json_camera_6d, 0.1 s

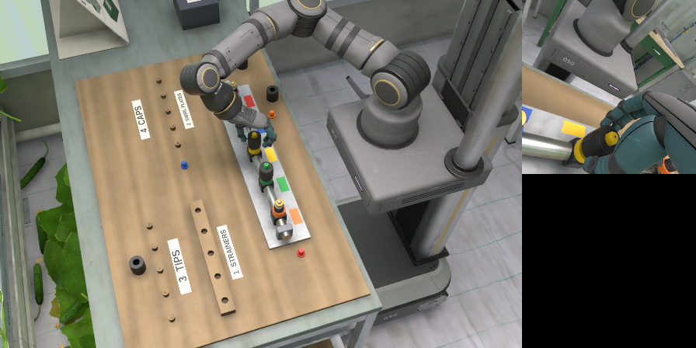R -14 -78 1316, 0 56 83, 98 15 -11, 36, tips 13 15 105, 20 63 105, 6 64 105. Base. Camera 1135, 0 -57 -82
{"arm": {"position": [-0.014, -0.078, 1.316], "rotation": [0.188, -0.812, 0.553, 0.982, 0.154, -0.109], "gripper": 0.036, "thumb": [0.013, 0.015, 0.105], "index": [0.020, 0.063, 0.105], "middle": [0.006, 0.064, 0.105]}, "base": [0.000, 0.000, 0.000]}

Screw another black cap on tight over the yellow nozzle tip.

{"arm": {"position": [-0.015, -0.078, 1.316], "rotation": [0.191, -0.813, 0.550, 0.982, 0.158, -0.107], "gripper": 0.034, "thumb": [0.013, 0.018, 0.105], "index": [0.020, 0.061, 0.105], "middle": [0.006, 0.061, 0.105]}, "base": [0.000, 0.000, 0.000]}
